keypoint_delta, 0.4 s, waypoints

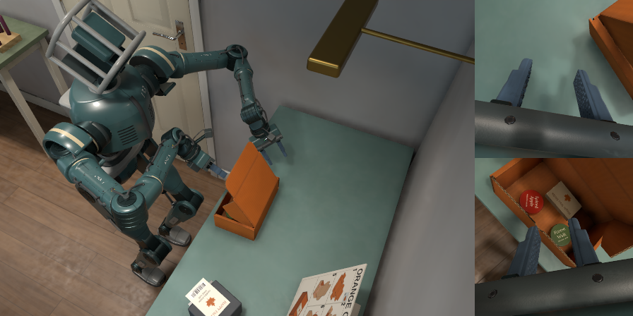R -87 1084 822, 65 75 -6, 47 -46 -75, 34. L 117 1160 944, 45 86 -24, -87 37 -32, 51. Base. Camera 2061, -2 78 63, 100 3 0

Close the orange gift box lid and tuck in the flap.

R520434492483494562519485584 L569506453429515538460528478 B500500500
